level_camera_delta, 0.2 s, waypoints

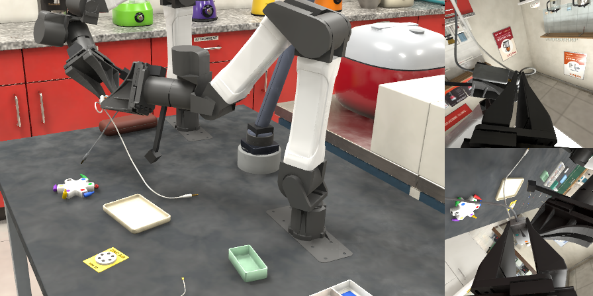R -229 377 1169, 41 54 -73, 80 -60 0, 22. L -229 367 1104, -94 0 34, -31 -44 -84, 7. Camera 1392, 1 38 92, 100 -2 0

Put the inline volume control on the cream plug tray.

R500499499499500500490 L501500502500501500493
